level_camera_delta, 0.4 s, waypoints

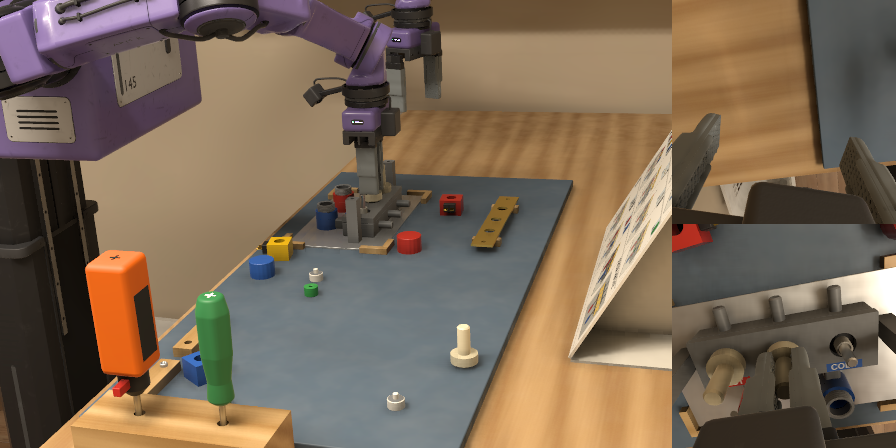R 20 486 1531, 0 100 0, -32 0 -95, 13. L 108 422 1796, 0 100 0, -62 0 -78, 94. Base. Camera 558, -2 34 94, 100 7 0

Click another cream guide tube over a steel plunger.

R500505500500500500487 L500500500 B500500500
